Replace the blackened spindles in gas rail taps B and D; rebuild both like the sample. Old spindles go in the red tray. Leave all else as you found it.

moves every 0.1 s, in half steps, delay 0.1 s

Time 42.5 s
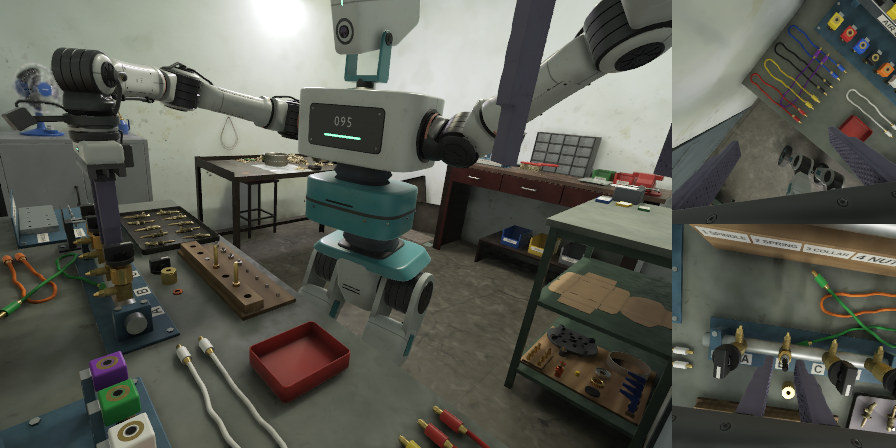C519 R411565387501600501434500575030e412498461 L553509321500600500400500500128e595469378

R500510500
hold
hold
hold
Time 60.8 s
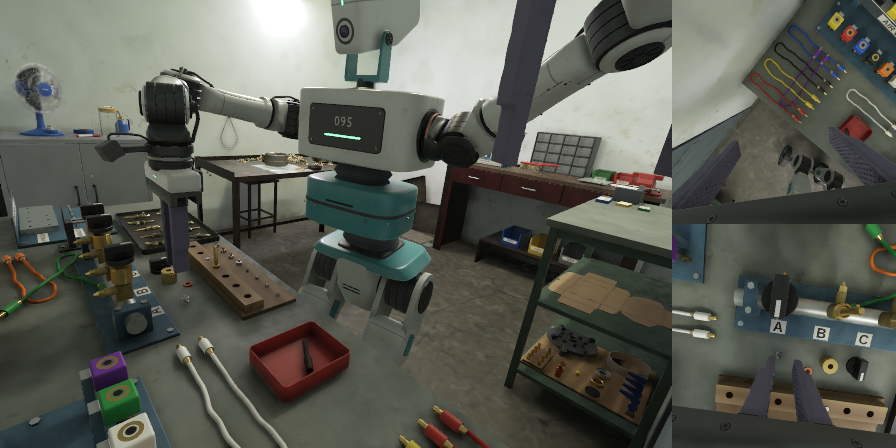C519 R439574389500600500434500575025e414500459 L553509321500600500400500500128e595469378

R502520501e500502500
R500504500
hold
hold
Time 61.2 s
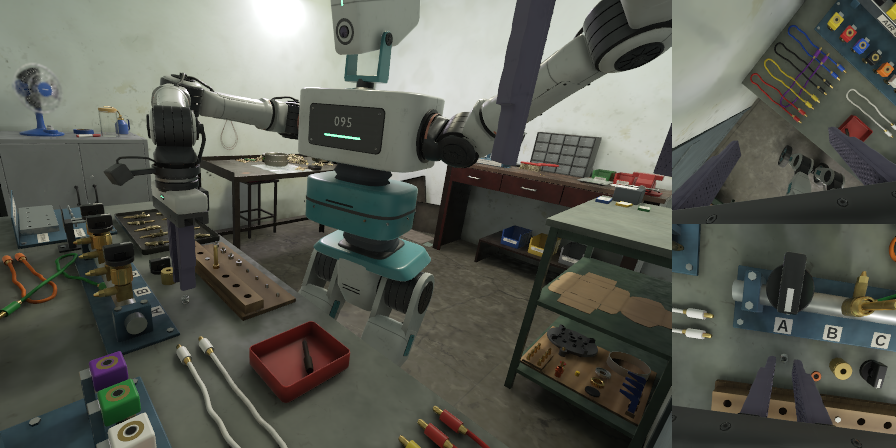C519 R440580389500600500434500575025e414502458 L553509321500600500400500500128e594469378

R498510499
R498520499
R500530500
R501534498
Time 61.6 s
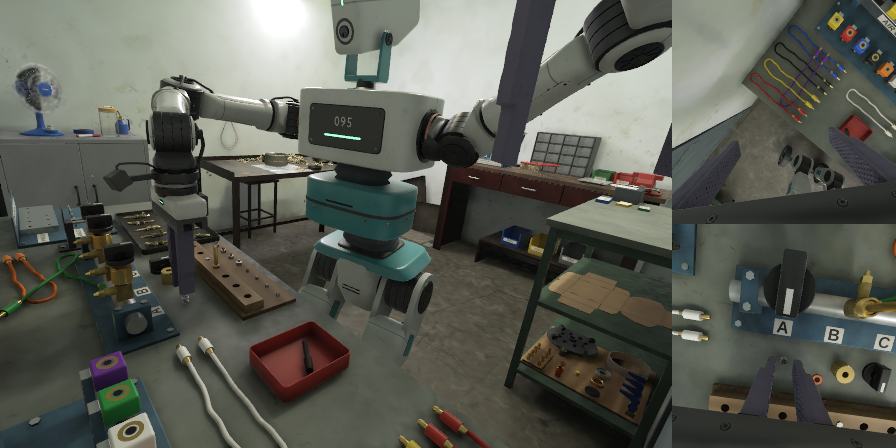C519 R440583388500600500434500575025e414503458 L553509321500600500400500500128e595469378

R501528498
R500518500500500500476
hold
R500504500
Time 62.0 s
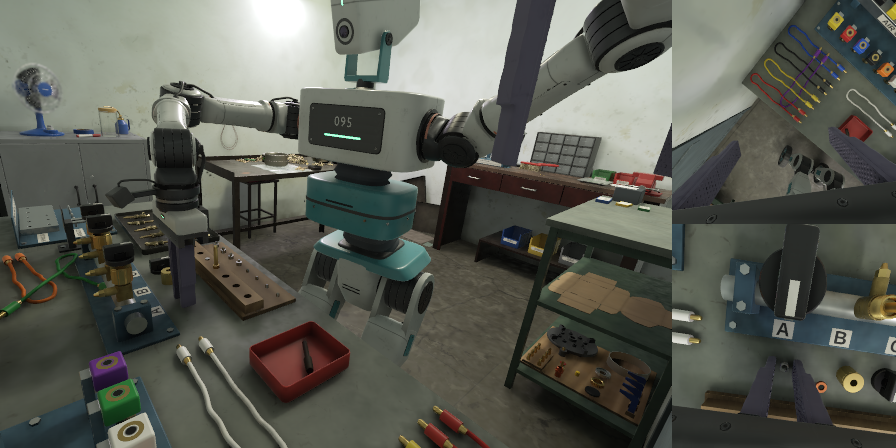C519 R440589388500600500434500575025e414507458 L553509321500600500400500500128e595469378

hold
hold
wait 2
R500486500
R497468501
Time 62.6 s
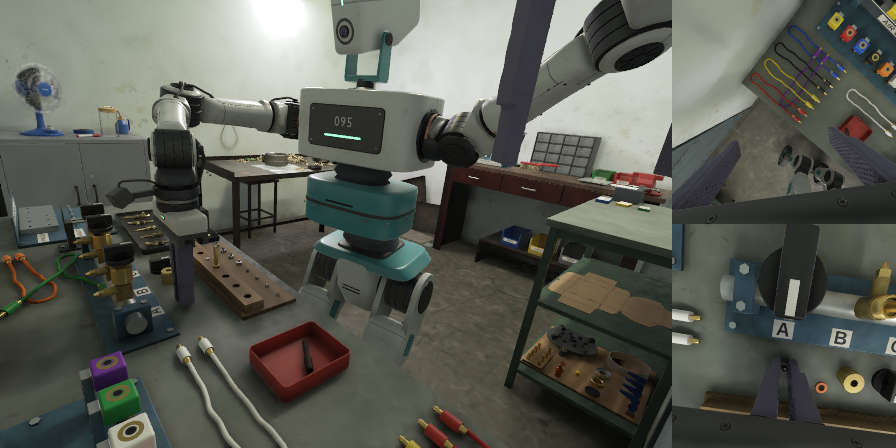C519 R440588388500600500434500575011e414507458 L553509321500600500400500500128e595469378

R493438502
R488416504
R475404506
R459402508
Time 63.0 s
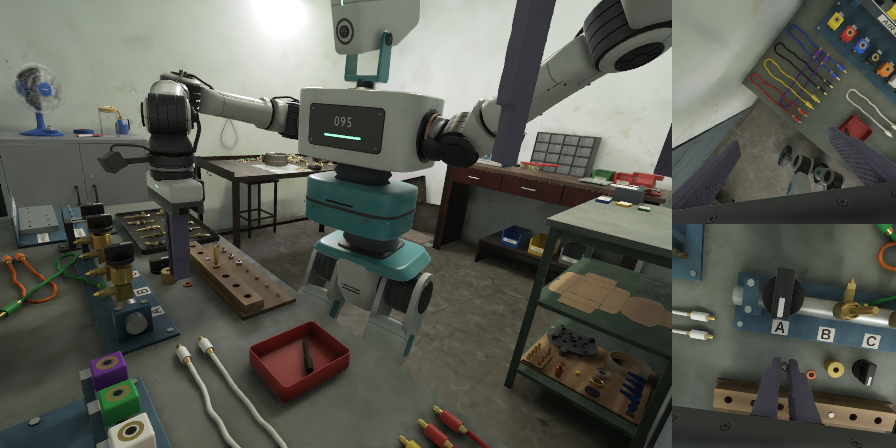C519 R438573389500600500434500575011e413501459 L553509321500600500400500500128e595469378

R440410506
R425426502
R411450493
R409474486
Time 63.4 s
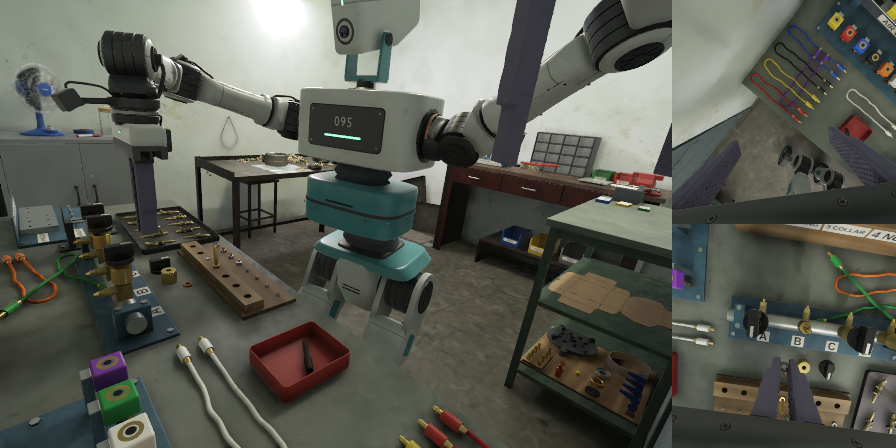C519 R423555390501600500434501575011e412493464 L553509321500600500400500500128e595469378

R433498484
R465516485
R484514490
R495506496
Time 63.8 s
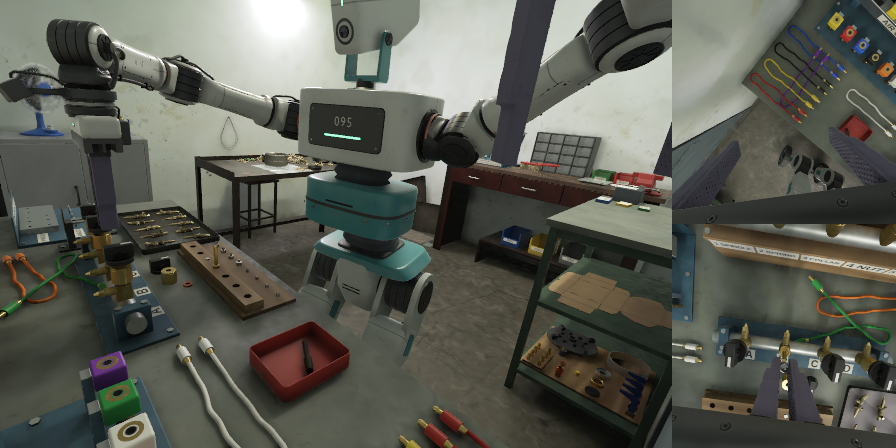C519 R411555387501600500434500575011e413494462 L553509321500600500400500500128e595469378

hold
hold
R500506500
R500512500
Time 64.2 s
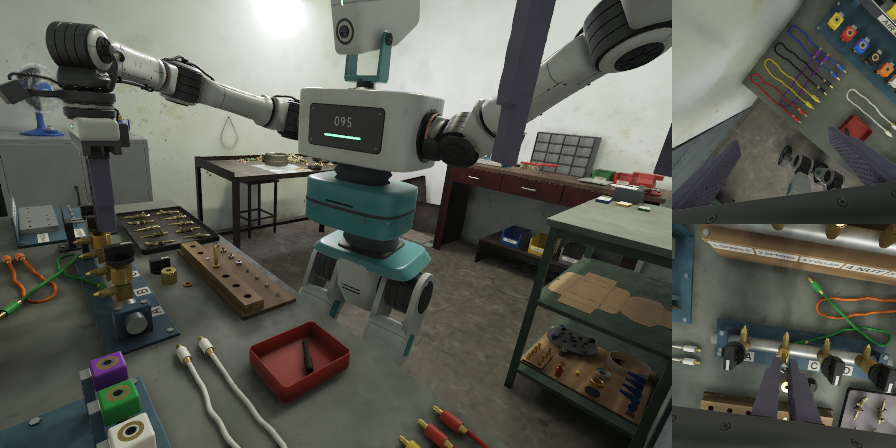C519 R411555386500600500434500575011e414495461 L553509321500600500400500500128e595469378

R500514500
R502512501
R502508501
hold
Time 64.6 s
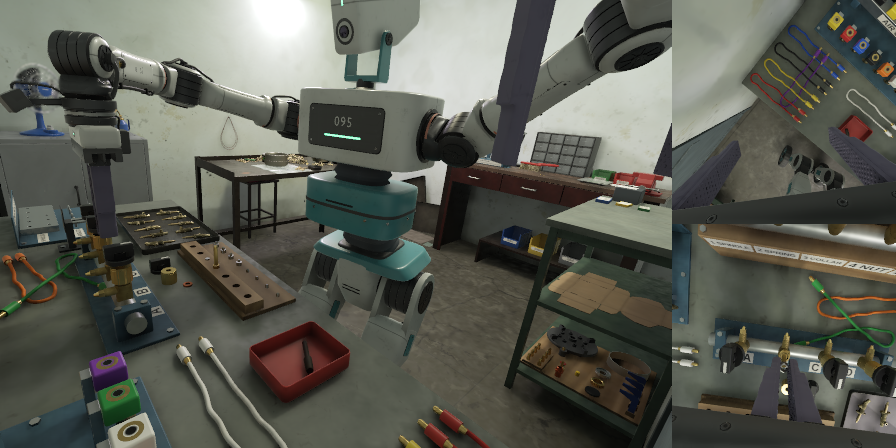C519 R411558386500600500434500575011e413496461 L553509321500600500400500500128e595469378

hold
hold
R498516499
R498532499
R498540499
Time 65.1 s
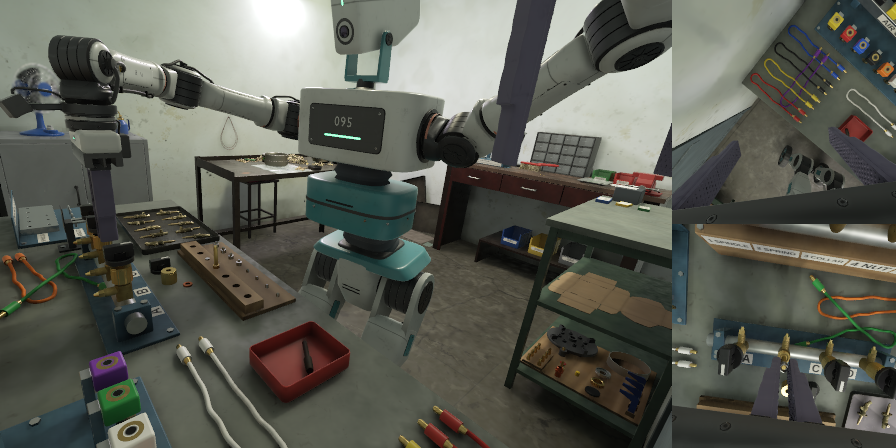C519 R411561386500600500434500575011e413497461 L553509321500600500400500500128e595469378

R498536499
R500526500
R500512500
R502504501
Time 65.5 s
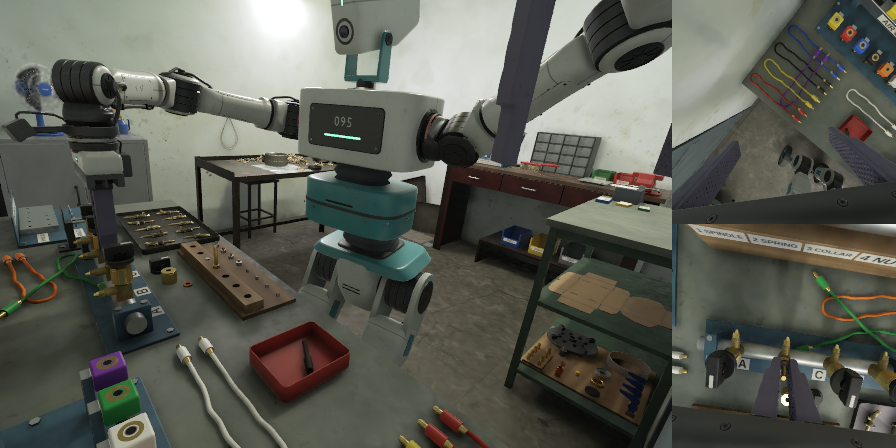C519 R411567386500600500434500575011e412500461 L553509321500600500400500500128e595469378

Re502490501
R501500503
R501500503
R502502501
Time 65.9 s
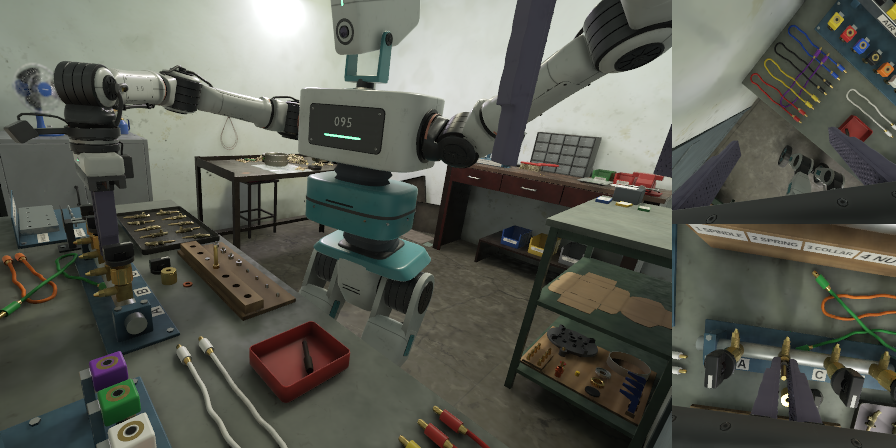C519 R411568386500600500434500575011e412499462 L553509321500600500400500500128e595469378

R500502500
hold
hold
R500502500500500500519
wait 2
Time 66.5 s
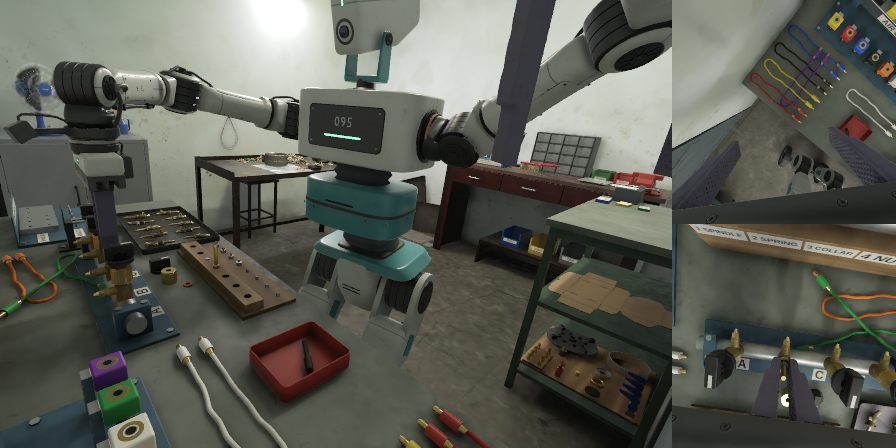C519 R411568386500600500434500575011e412499462 L553509321500600500400500500128e594469378

hold
R500500500
hold
hold
hold
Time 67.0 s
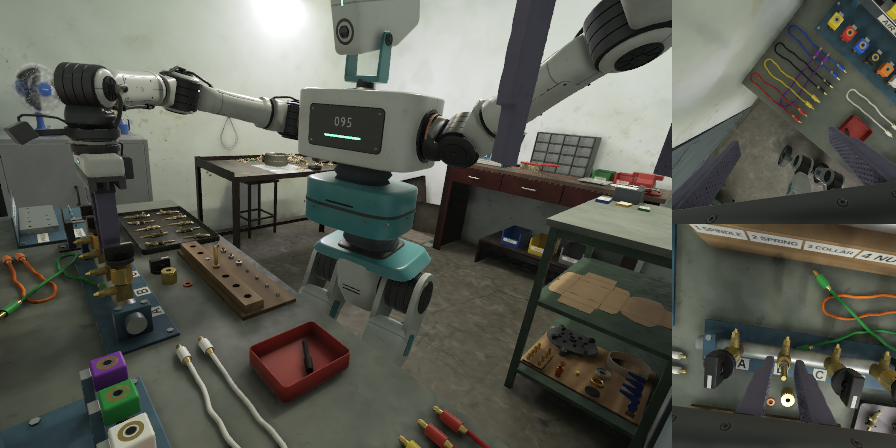C519 R411568387500600500434500575030e412499462 L553509321500600500400500500128e594469378

R500486500500502500500
R502472501
R514468509500504500500
R526472522
R547490539500506500500
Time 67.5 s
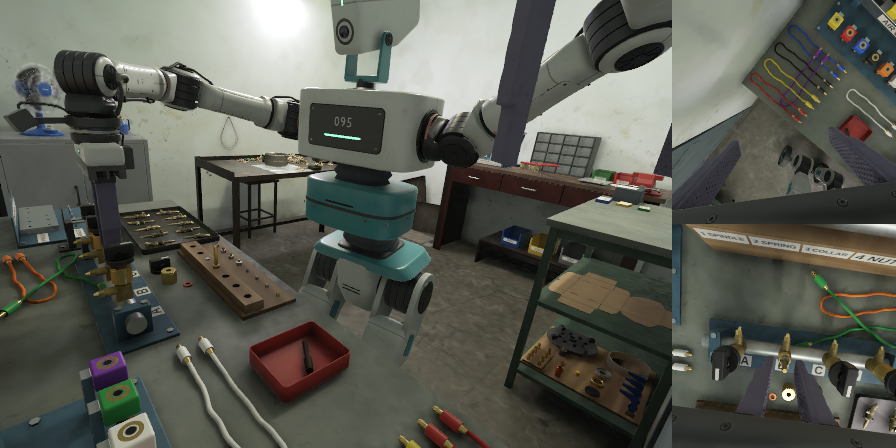C519 R412563387500600500435500576030e412497463 L553509321500600500400500500128e594469378

R565512550500508500500
R570530552500508500500
R567546548501508498500
R558562540503508499500
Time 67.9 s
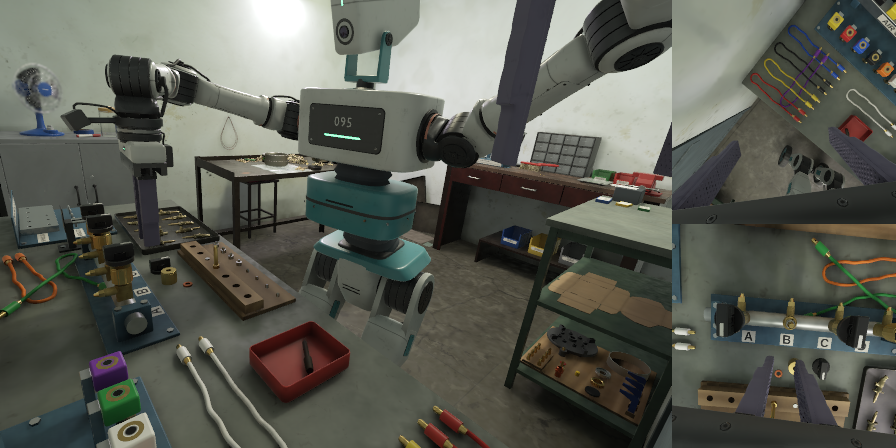C519 R425565397499600499439500580030e407495470 L553509321500600500400500500128e594469378

R545566529503506499500
R526554516501504498500
R509538505
R501520503501502498500
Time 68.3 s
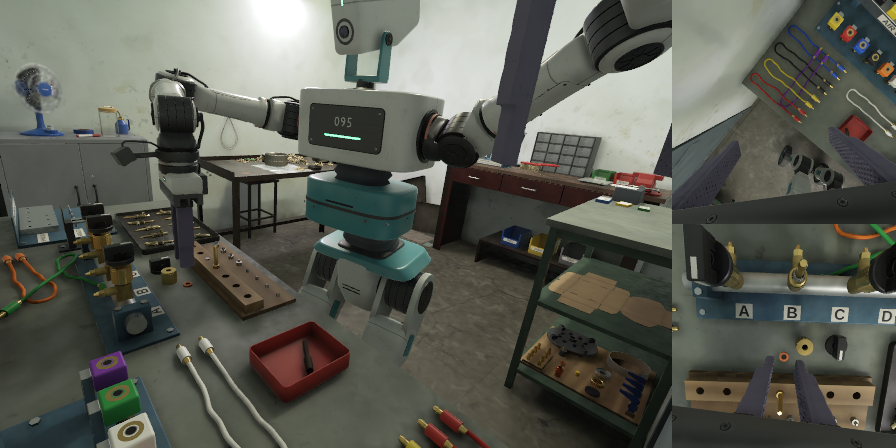C519 R435578404500600500443500582030e405500472 L553509321500600500400500500128e594469378

hold
hold
R500510500
R500522500
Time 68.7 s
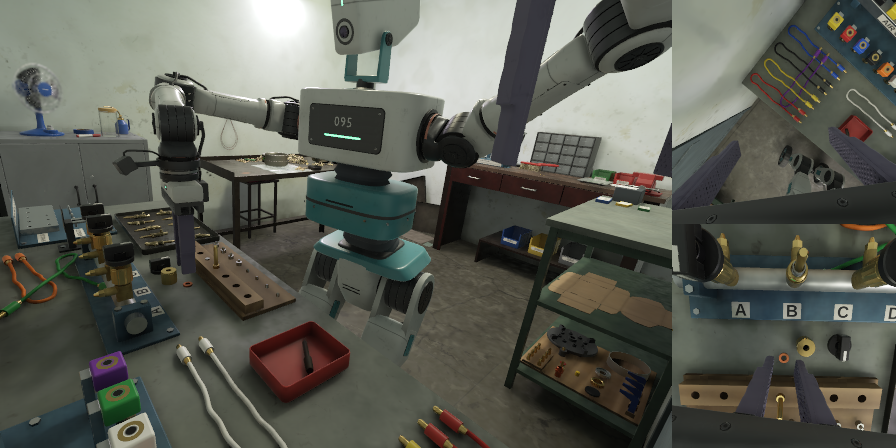C519 R435580404500600500444500583030e405501472 L553509321500600500400500500128e594469378

R500534500
R500538500
R500530500
R500520500499500502470
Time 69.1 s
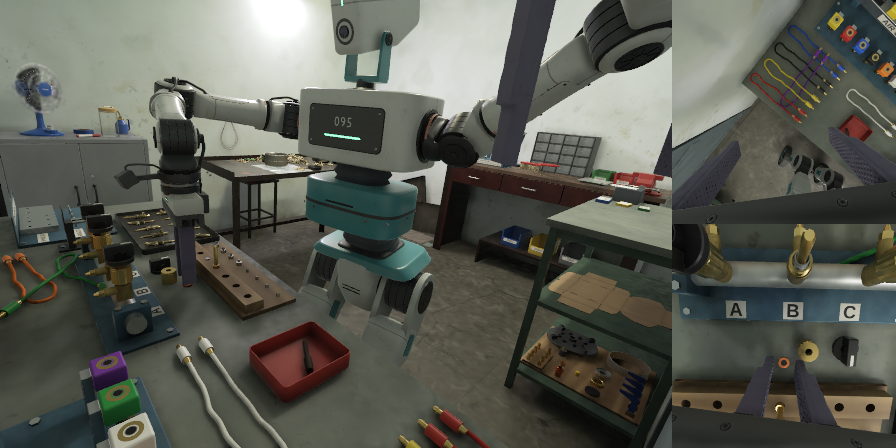C519 R435587404500600500444500583030e405505471 L553509321500600500400500500128e595469378

R501510498
hold
R500500500
hold
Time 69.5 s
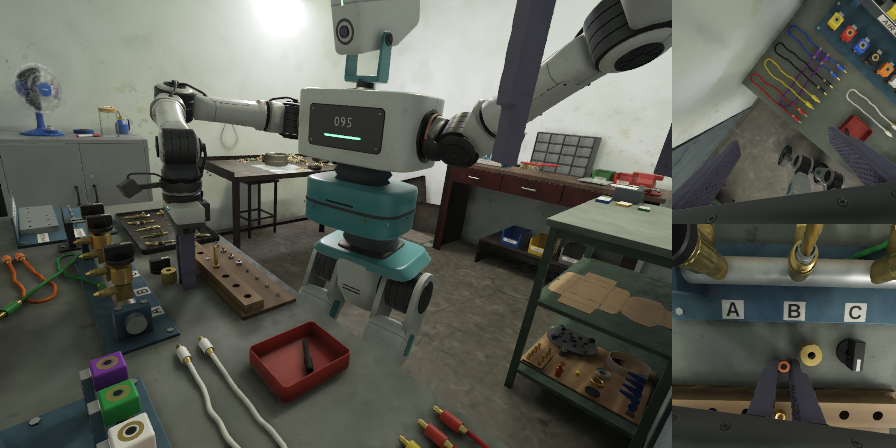C519 R435589404500600500444500583016e405506471 L553509321500600500400500500128e595469378

hold
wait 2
R500486500
R500466500
R497438497500498500500e502464505
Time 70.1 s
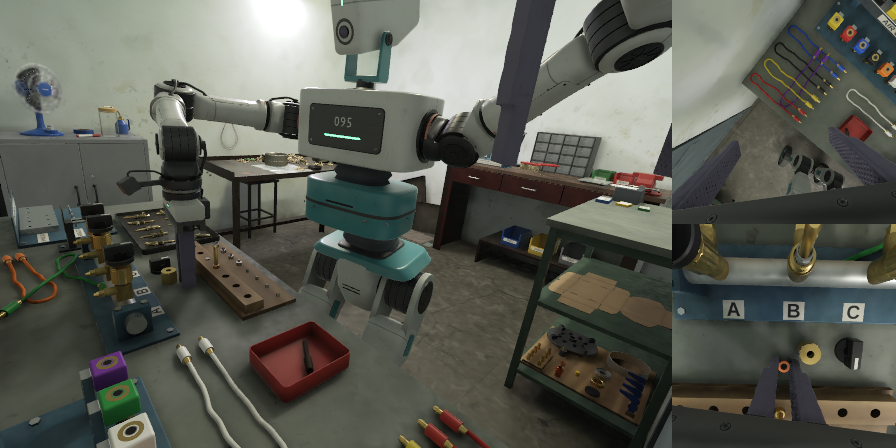C519 R435587404500600500444500583016e405505471 L553509321500600500400500500128e594469378

R489416494501496498500
R478402485501494498500
R466402477500492500500
R452412467500492500500
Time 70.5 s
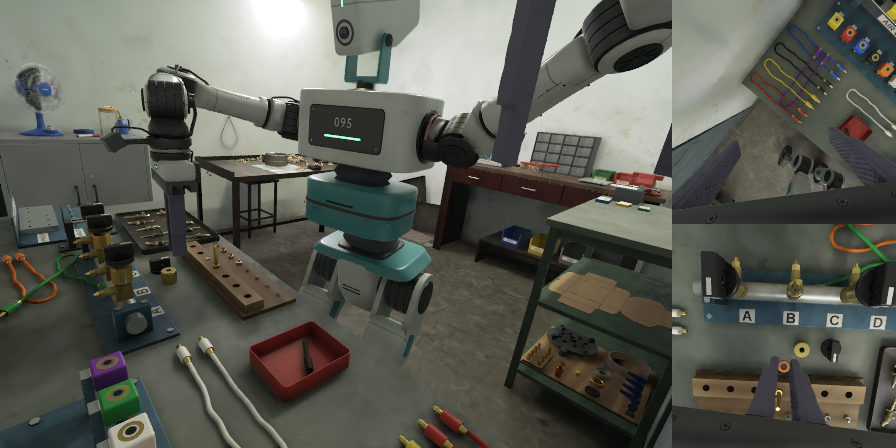C519 R431568401500600500441500581016e405497472 L553509321500600500400500500128e594470378

R439426458502492501500
R428450446499490502500
R427474443499492502500
R443500458499496502500
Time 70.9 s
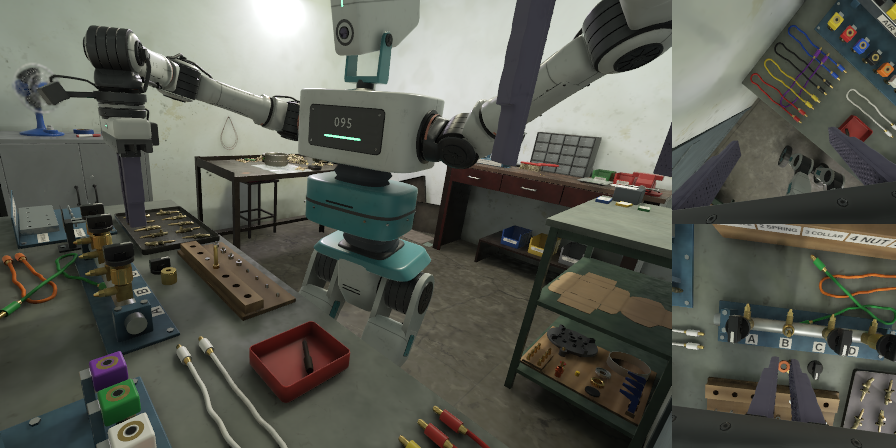C519 R417554392501600500436500576016e410493467 L553509321500600500400500500128e594470378

R467518473
R485516488499498502500
R495506496
R499502497499500502500
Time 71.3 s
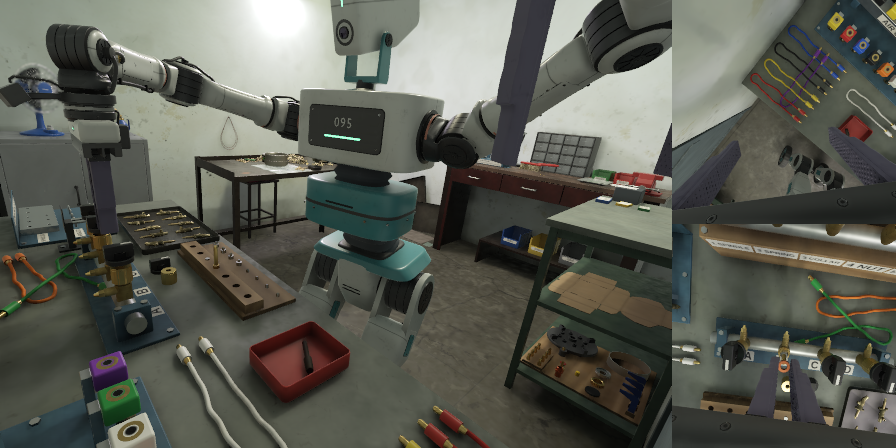C519 R411556387501600501434500575016e414495461 L553509321500600500400500500128e594470378

hold
hold
R500506500
R500512500
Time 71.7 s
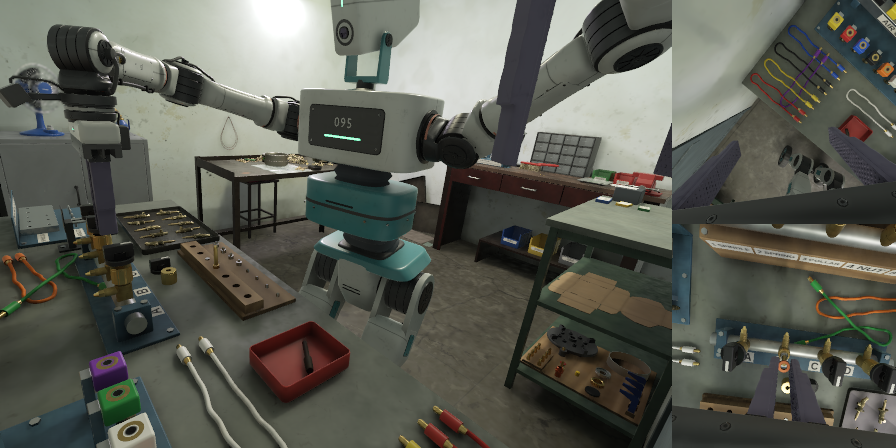C519 R411556386500600500434500575016e414495461 L553509321500600500400500500128e594470378

R500514500
R500512500
R499508502
hold
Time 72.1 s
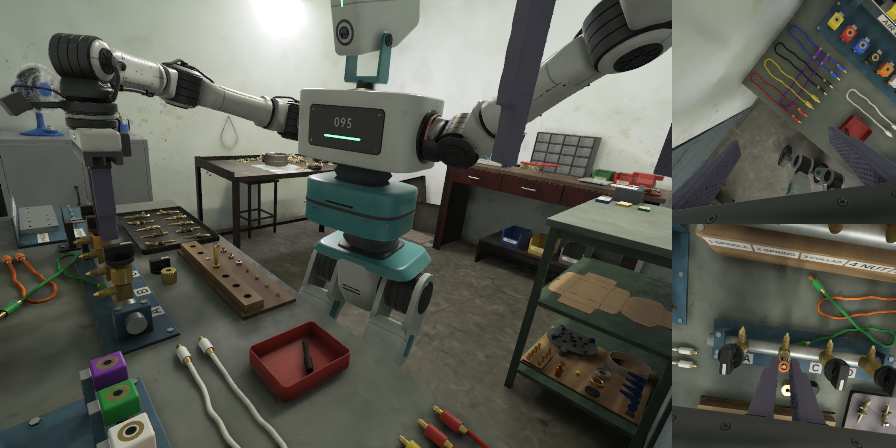C519 R411559386500600500434500575016e413496461 L553509321500600500400500500128e594470378

hold
hold
R500520500
R500538500
R500532500
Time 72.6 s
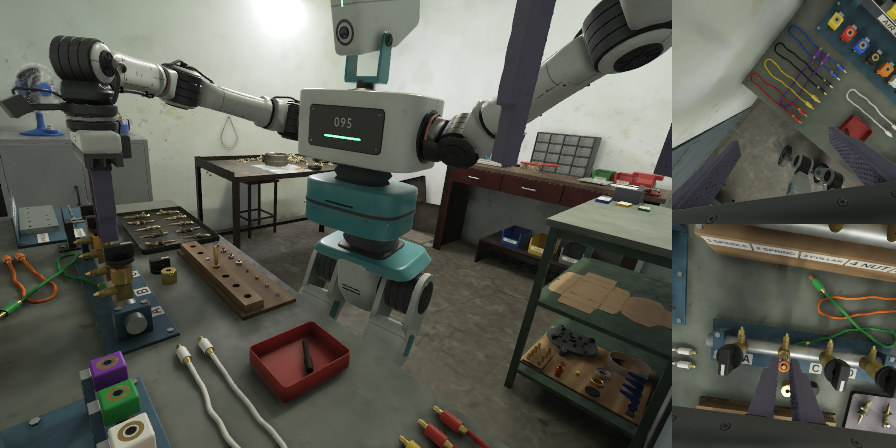C519 R411561387500600500434500575016e413497461 L553509321500600500400500500128e594470378

R500516500500500500524
hold
R500504500
hold
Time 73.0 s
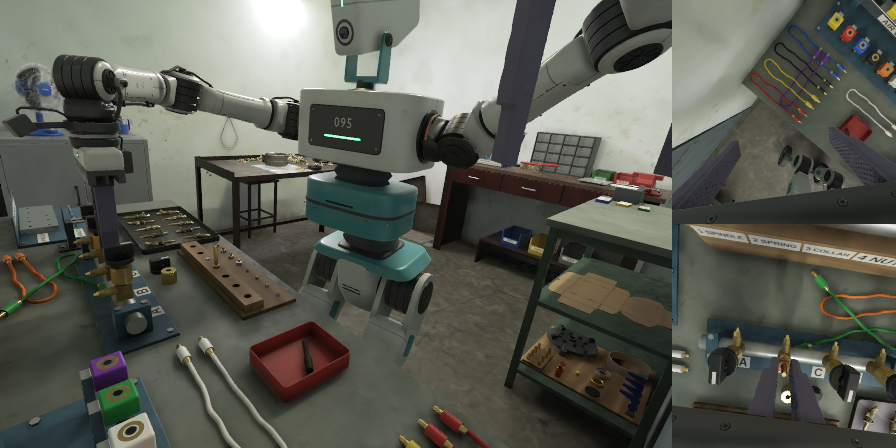C519 R411566387500600500434500575016e412499461 L553509321500600500400500500128e594470378

hold
hold
hold
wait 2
R500482500
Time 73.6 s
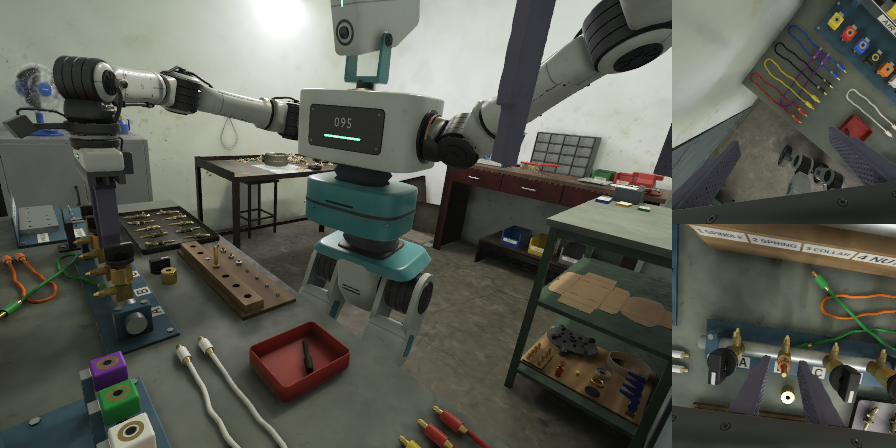C519 R411566387500600500434500575040e412499461 L553509321500600500400500500128e594470378

R503468503e501480503
R518468520e491474520
R537480539
R549508559
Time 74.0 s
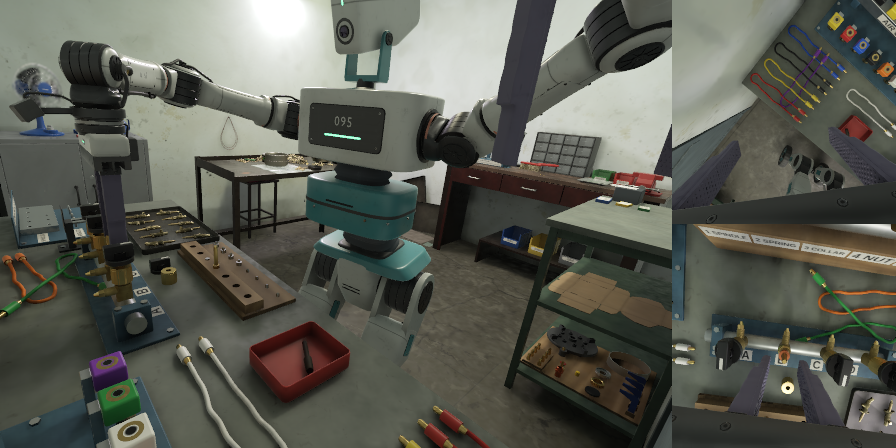C519 R414560390500600500434500575040e411496463 L553509321500600500400500500128e595469378

R551538570
R542566567
R530580552
R517568530501500498500
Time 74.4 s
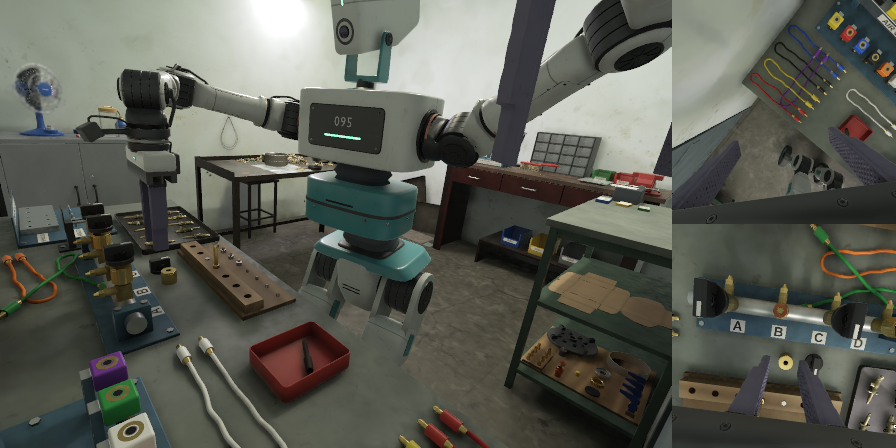C519 R424570403499600500434500575040e404497475 L553509321500600500400500500128e594469378

R507548511
R501524503
hold
R500500500
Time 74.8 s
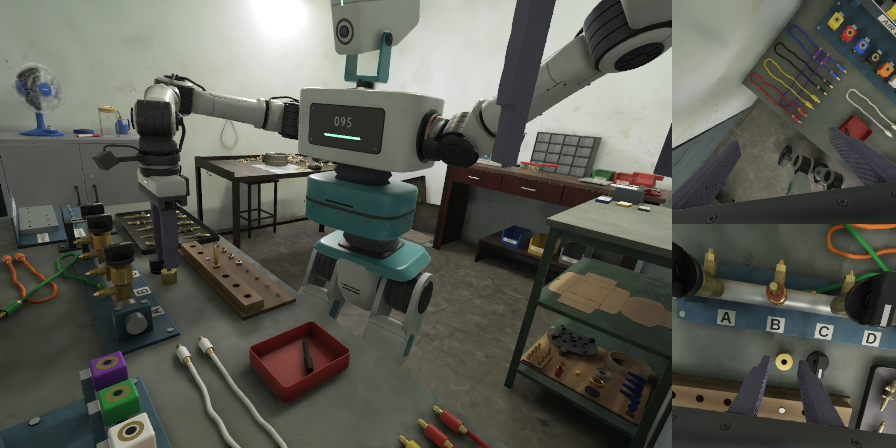C519 R425579406500600500434500575040e402502477 L553509321500600500400500500128e595469378

hold
R500502500
R500512500
R500522500
R500532500e501506496
R500538500
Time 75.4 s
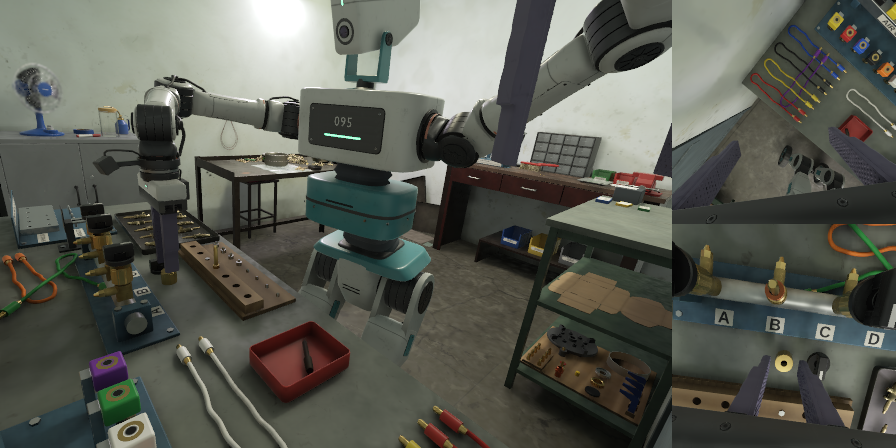C519 R425582406500600500434500575040e402503477 L553509321500600500400500500128e595469378

R500530500
R500518500500500500460
R500508500
R500504500
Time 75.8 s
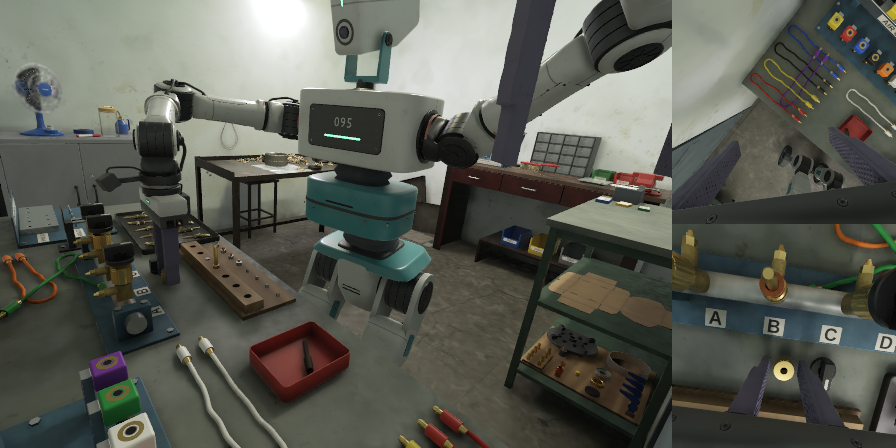C519 R425588406500600500434500575040e402505476 L553509321500600500400500500128e594470378

hold
hold
hold
hold
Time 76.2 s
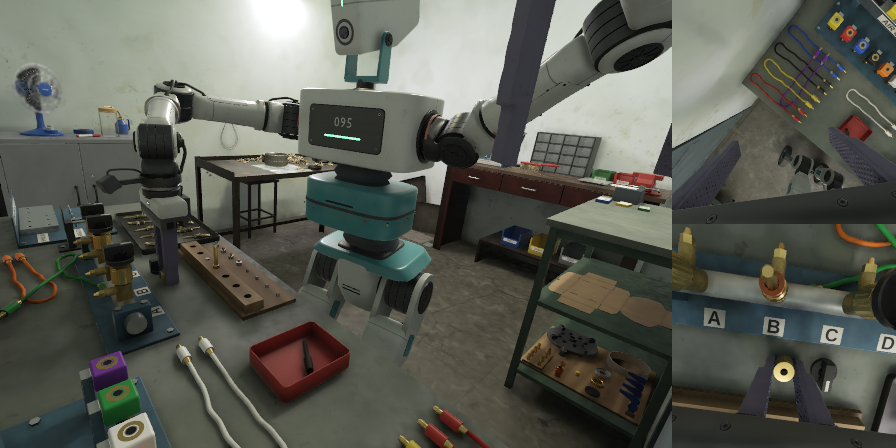C519 R425589406500600500434500575027e402505476 L553509321500600500400500500128e594470378

hold
R500486500
R500468500500498500500
R499442497500492500500
R498424495500484500500
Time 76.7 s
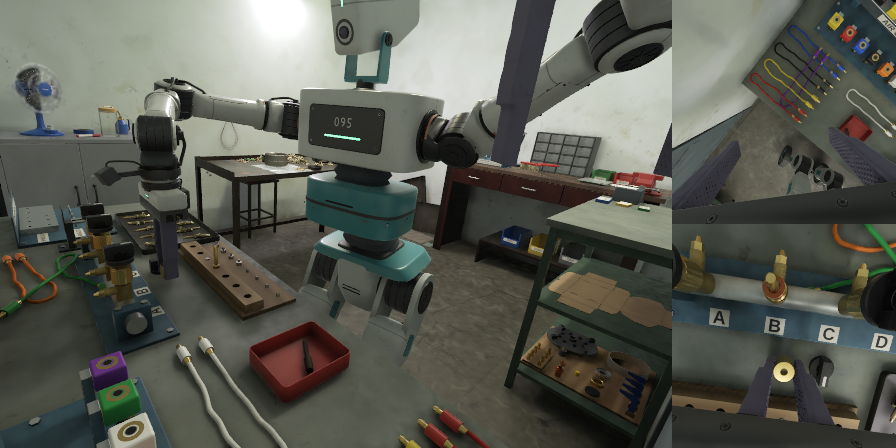C519 R425584406500600500433500574027e402504476 L553509321500600500400500500128e594470378

R495420490500474500500
R493424485500466500500
R489428477500462500500
R483432470502462501500
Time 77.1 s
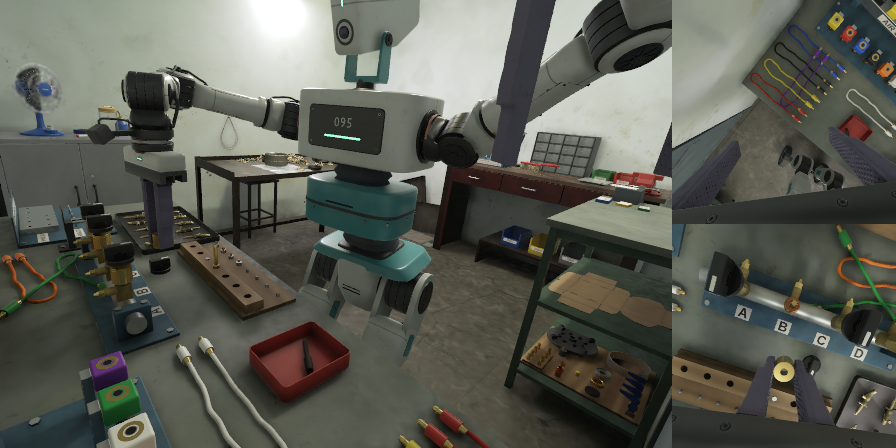C519 R424566403500600500419500558027e403498476 L553509321500600500400500500128e594470378

R476440461502464501500
R470450455500464500500
R461468449497462501500
R456484445497464501500
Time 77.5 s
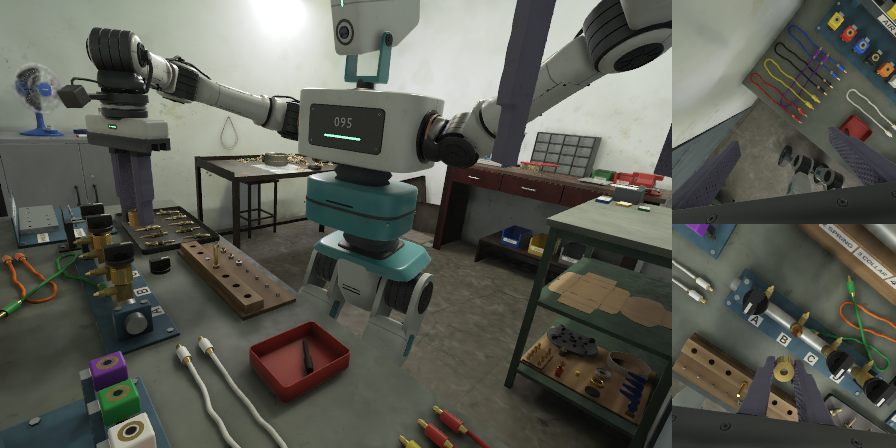C519 R418554394501600501406501533027e408494469 L553509321500600500400500500128e594470378

R464504459499476502500
R477516475499488502500
R487514489499494502500
hold
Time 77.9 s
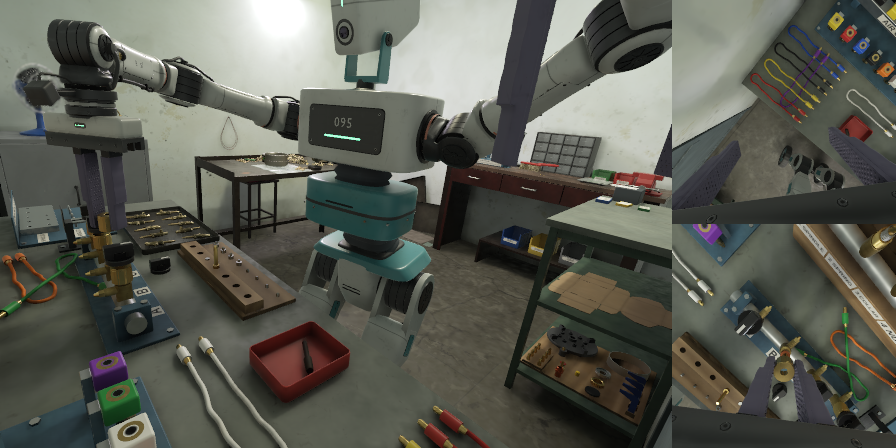C519 R411555387500600500402500518027e413495461 L553509321500600500400500500128e594470378

hold
hold
R500506500
R501512498
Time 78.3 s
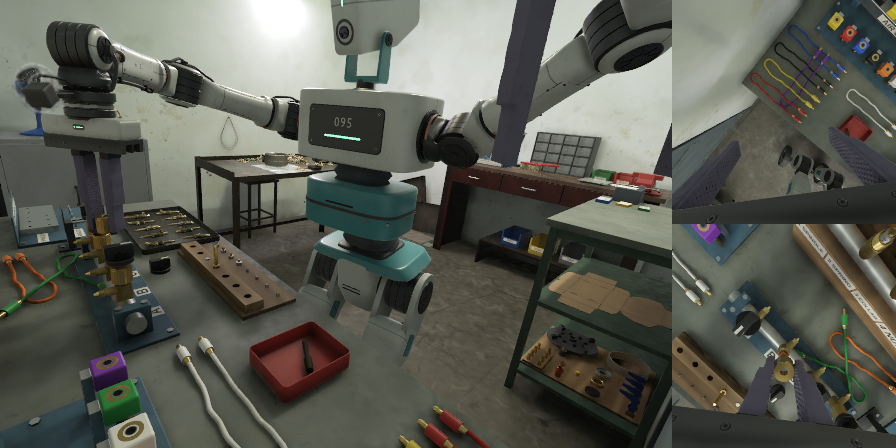C519 R411555387500600500401500517027e413496461 L553509321500600500400500500128e594470378

R500514500
R502512501
R500508500
hold
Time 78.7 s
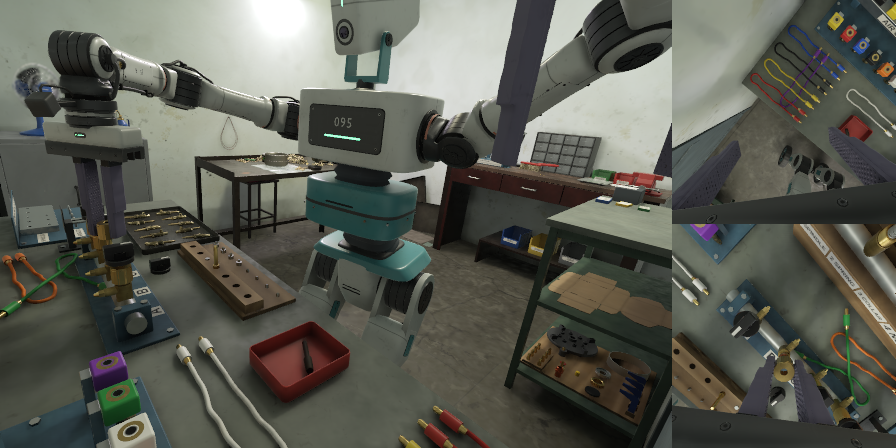C519 R411558387500600500401500517027e413497461 L553509321500600500400500500128e594470378

hold
hold
R502512501
R500526500
R500538500e496512500
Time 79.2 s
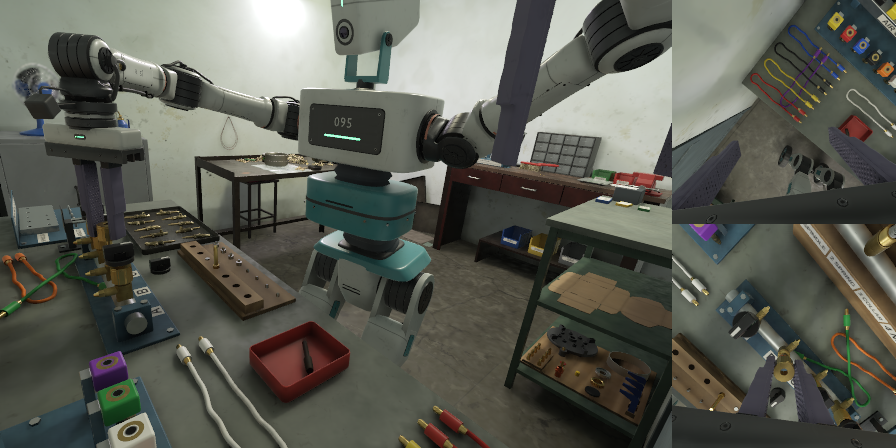C519 R411559386500600500402500517027e413498461 L553509321500600500400500500128e594470378

R500544500e496514500
R500534500e496512505
R500520500
hold
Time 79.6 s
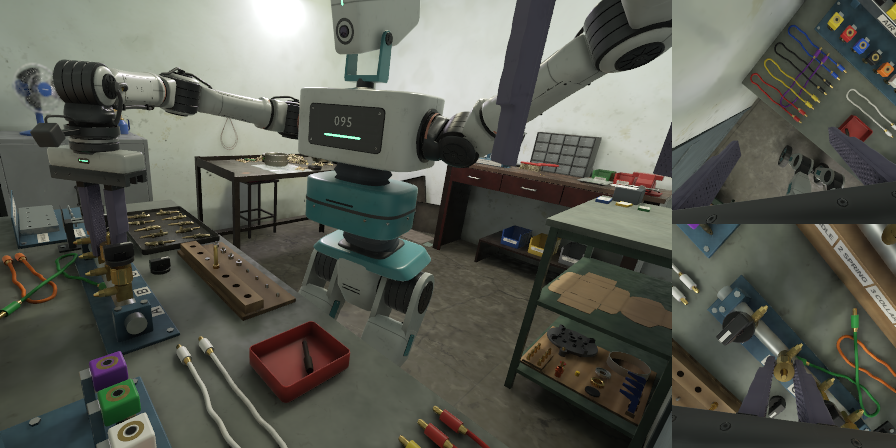C519 R411568386500600500402500517027e412500461 L553509321500600500400500500128e595469378

R500502500
hold
hold
R500502500500550500500
R500502500500600500500
